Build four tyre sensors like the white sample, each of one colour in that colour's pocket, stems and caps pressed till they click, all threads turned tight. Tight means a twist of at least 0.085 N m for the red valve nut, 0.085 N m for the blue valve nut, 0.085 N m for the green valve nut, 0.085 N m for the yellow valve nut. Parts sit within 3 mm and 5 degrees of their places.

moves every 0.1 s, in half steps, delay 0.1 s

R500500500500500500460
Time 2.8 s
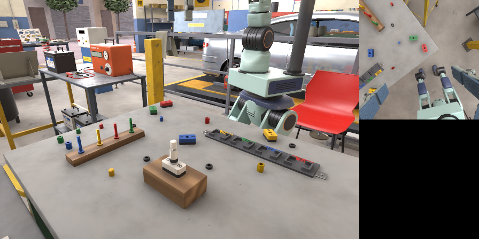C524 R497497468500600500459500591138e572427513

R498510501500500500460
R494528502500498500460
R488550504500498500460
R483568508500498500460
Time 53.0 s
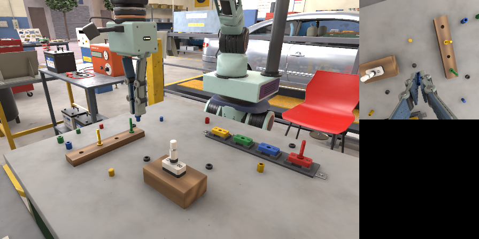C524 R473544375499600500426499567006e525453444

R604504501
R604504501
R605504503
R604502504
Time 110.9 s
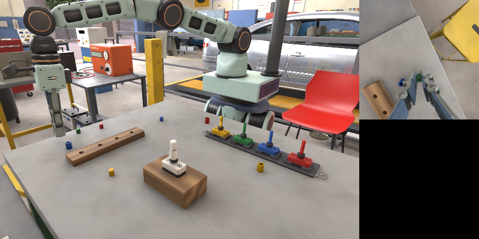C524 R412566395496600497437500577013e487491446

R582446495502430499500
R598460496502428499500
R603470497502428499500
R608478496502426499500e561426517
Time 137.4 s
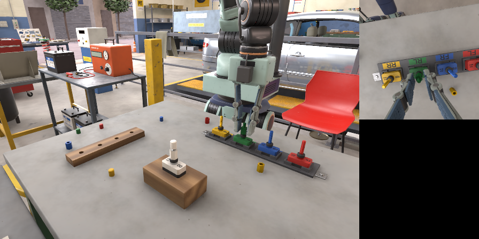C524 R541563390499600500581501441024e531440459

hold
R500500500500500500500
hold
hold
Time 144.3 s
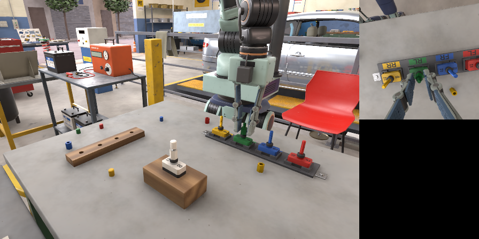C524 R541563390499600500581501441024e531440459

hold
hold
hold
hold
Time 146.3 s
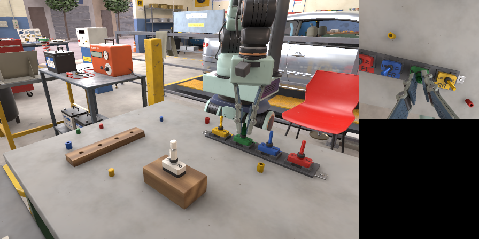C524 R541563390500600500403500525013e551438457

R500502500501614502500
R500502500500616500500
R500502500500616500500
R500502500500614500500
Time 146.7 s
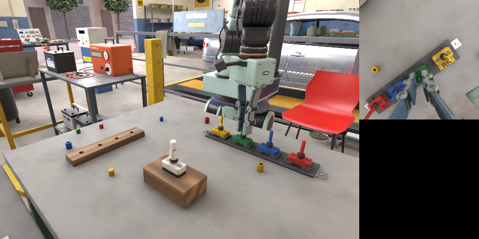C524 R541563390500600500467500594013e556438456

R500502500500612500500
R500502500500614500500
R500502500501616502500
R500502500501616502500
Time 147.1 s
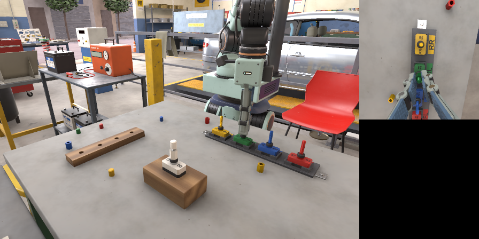C524 R541563390500600500551500586013e561439455

R500502500500588500500
R500502500500542500500
R500502500500510500500
hold
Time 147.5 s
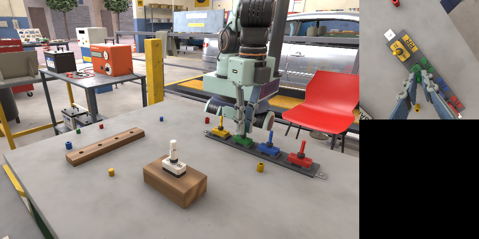C524 R541563390500600500591500541013e566440454

hold
R500502500500500500511
hold
hold
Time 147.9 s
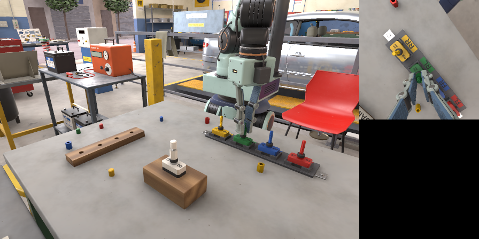C524 R541563390500600500592500540013e566440454

hold
R500500500500474500500
R500500500500430500500
R499498498500400500500
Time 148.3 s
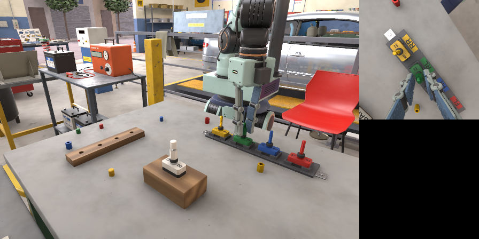C524 R541564390500600500588500547024e565440454

R500498500500390500500
R500500500500390500500
R500500500500390500500
R500500500500388500500
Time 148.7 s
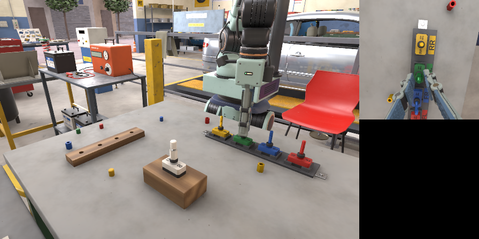C524 R541563390499600500539500592024e560438455

R500500500500388500500
R500500500502390499500e481498502
R500500500502390499500
R500500500500390500500
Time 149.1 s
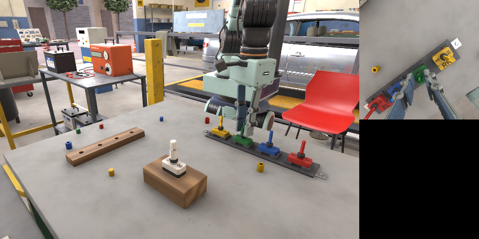C524 R541563390499600500448499585024e554438456

R500500500500390500500
R500500500500390500500
R500500500500390500500
R500498500502390499500
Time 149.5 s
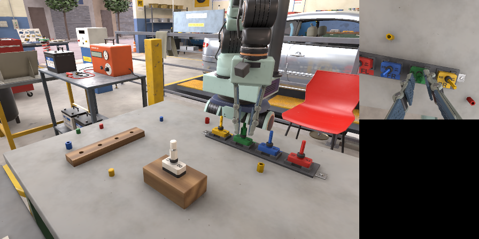C524 R541564390499600500402499518024e549437457

R500500500502388499500
R500500500500390500500
R500500500500390500500
R500500500500390500500
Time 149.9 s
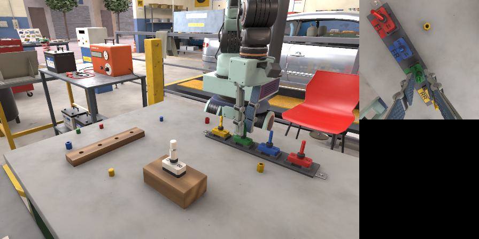C524 R541563390499600500421499439024e544438457

R500500500500390500500
R500500500500416500500
R500500500500460500500
hold
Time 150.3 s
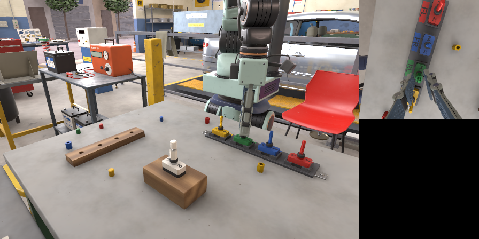C524 R541563390499600500484500401024e539438458

hold
R500500500500500500476
hold
hold
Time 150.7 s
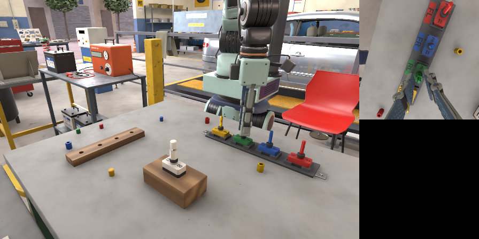C524 R541563390499600500489500401023e538438458

hold
hold
hold
R500500500500508500500
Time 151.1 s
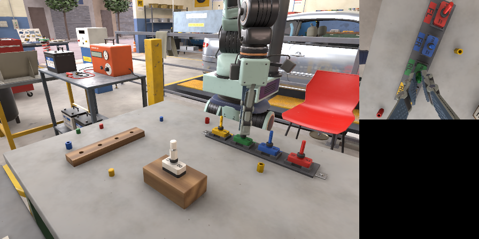C524 R541563390499600500489500401013e538438458

R500500500500546500500
R500500500500586500500
R500500500500604500500
R500500500500608500500e530498497
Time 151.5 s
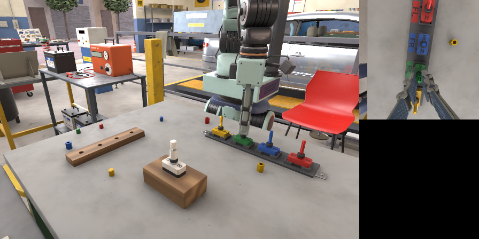C524 R541563390499600500457500410013e541438458

R500500500500608500500
R500500500500608500500
R500500500500608500500
R500500500500608500500
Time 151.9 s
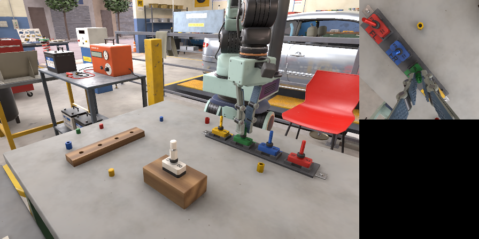C524 R541563390499600500405500470013e546438457

R500500500500606500500
R500500500500606500500
R500502500500608500500
R500502500500610500500
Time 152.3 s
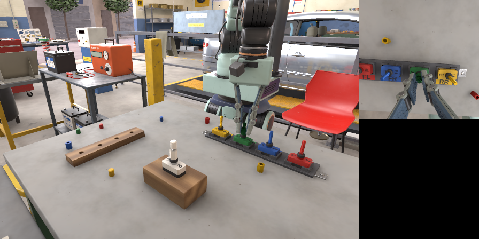C524 R541563390500600500408500540013e551438457

R500502500500610500500
R500502500501608502500
R500502500501608502500
R500502500498608501500
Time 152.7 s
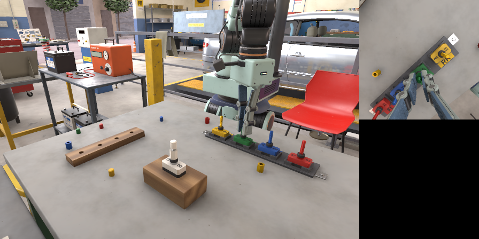C524 R541563390500600500467500594013e556438456

R500502500498608501500
R500502500500608500500e534506495
R500502500500608500500
R500502500501602502500
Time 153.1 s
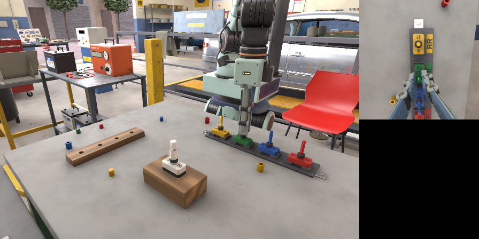C524 R541563390500600500555500583013e562439455

R500502500501564502500
R500502500500524500500
R500502500500506500500
hold
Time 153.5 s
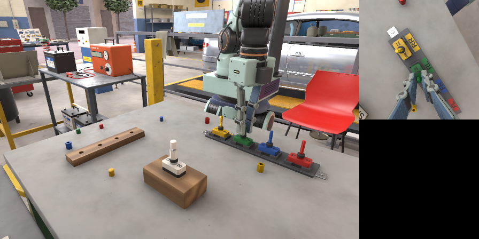C524 R541563390500600500587500549013e566440455

hold
R498502501500502500521
hold
R500500500
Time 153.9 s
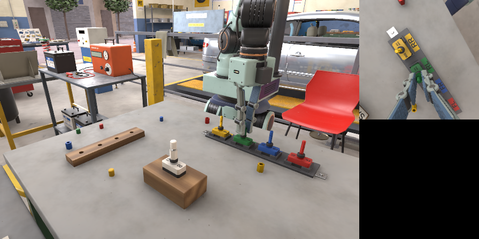C524 R541563390500600500588500548014e566440454

hold
R500496500
R500482500
R499462498500498500500
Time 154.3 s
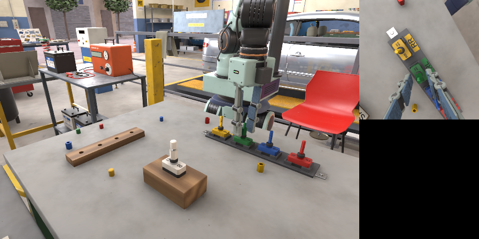C524 R541563390500600500588500548034e566440455

R494440499500486500500
R483428501500472500500
R450436500500464500500
R418454498500460500500
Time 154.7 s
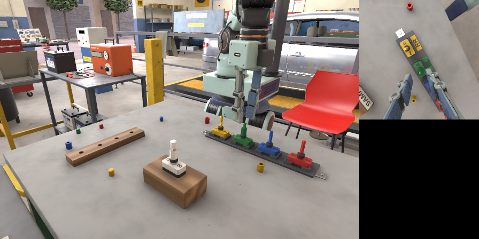C524 R540554390500600500584500554034e564436461

R399476496503460500500
R395492497503460500500
R393502499500458500500
R392508500500458500500
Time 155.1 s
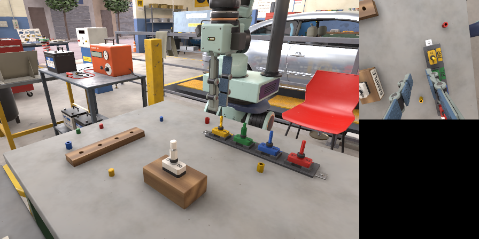C524 R523545389500600501565500576034e556436459

R395510497500460500500
R396510496500460503500
R393510499500460503500
R393510499498460501500
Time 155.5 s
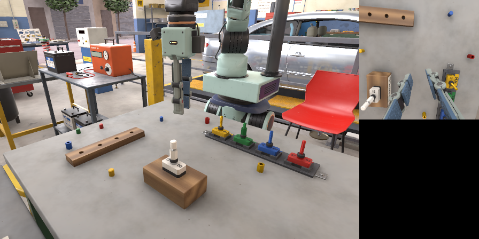C524 R496547389499600501534499594034e545441452

R392512497498460501500
R393512499498460501500
R398510498498460501500
R393510499498460501500
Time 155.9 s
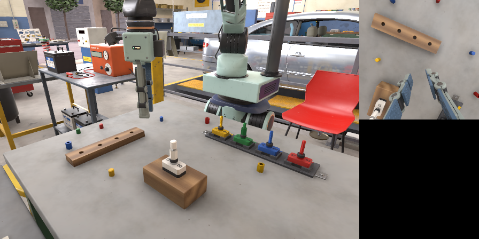C524 R473549388499600501505499600034e531448446

R393512499498460501500
R393512499500460503500
R395514497500460503500
R396518496498458501500
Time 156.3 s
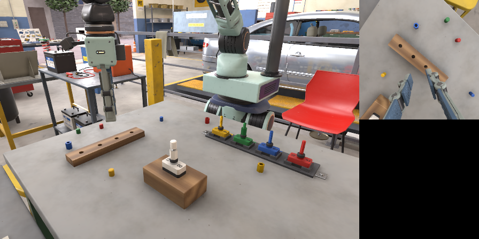C524 R452551388499600501478499598034e515459443

R398528498498460501500
R405538497498460501500
R425550497498460501500
R448556497498462501500
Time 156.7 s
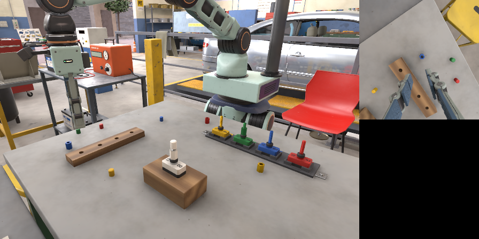C524 R430556387499600501449499586034e496480442

R472556496500472503500
R489552498500486503500
R498540497498494501500
R500526497
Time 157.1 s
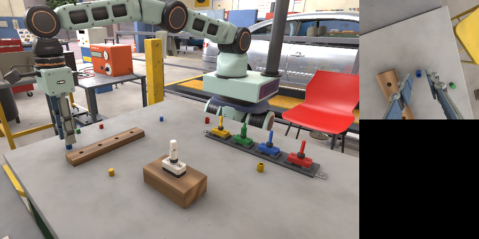C524 R420569387499600500429499571034e490494442

R500514500
hold
hold
hold
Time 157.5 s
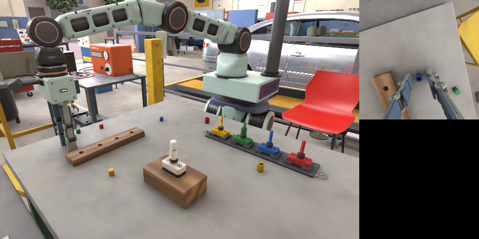C524 R420573387499600500429499570034e490494442

R499500498500500500466
hold
R500500500
hold
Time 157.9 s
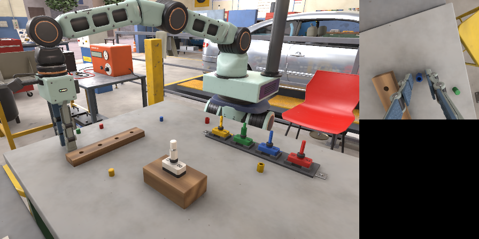C524 R420573387498600500429499570028e490494442

hold
hold
R500496500
R500480500
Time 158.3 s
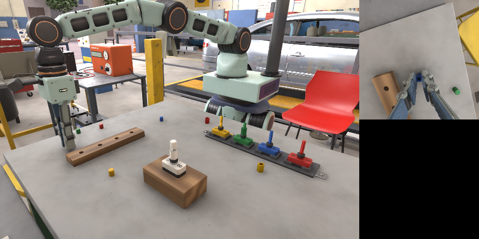C524 R420573387498600500429499570013e490494442

R504462499500496500500
R524444499500472500500
R549436498500448500500
R576440495501434502500
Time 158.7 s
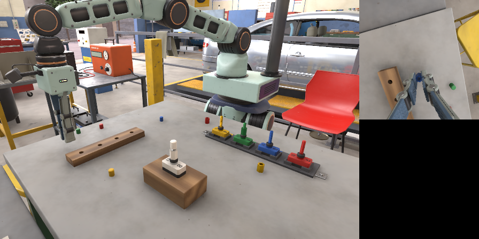C524 R422565387499600499423499564013e492488442

R594454494502430499500
R602466492502428499500
R607474491502428499500e561424514
R608482493502430499500
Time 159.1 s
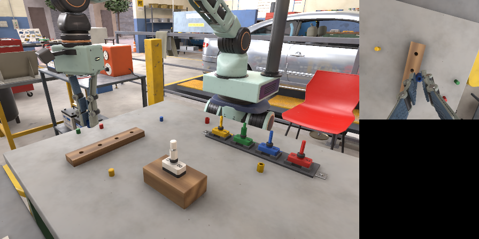C524 R441555385498600498401499516013e504465446

R610484492502428499500
R610484492502428499500
R610484492502428499500
R607484491502430499500
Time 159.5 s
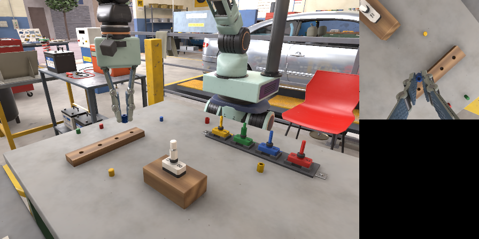C524 R465551384499600499407498462013e516452450

R607484491500430497500
R610484492500428497500
R610486492502428499500
R608484493502430499500
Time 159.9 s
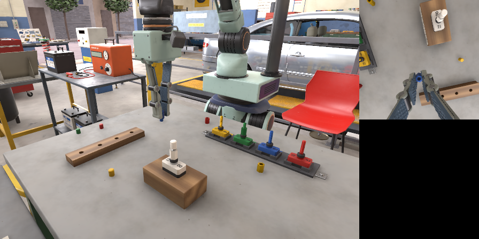C524 R486548382500600499435499424013e525444456

R607484491502430499500
R607484491502430499500
R610486492502428499500
R608486490499430498500
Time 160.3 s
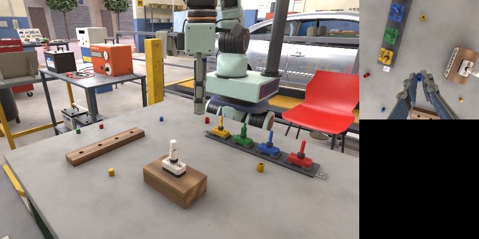C524 R510545380500600500484500401013e532440459

R607488491499430498500
R608494493502428499500
R605502493502430499500
R594514491500430497500
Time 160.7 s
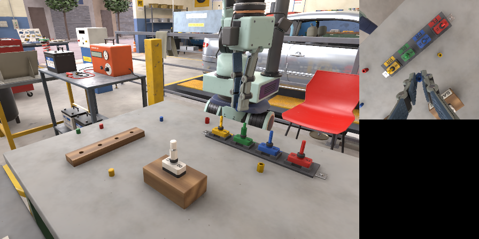C524 R536542379500600501544500410013e537438459

R578528493499430498500e513510477
R550540497499442498500
R529544498499458498500
R512538499499478498500
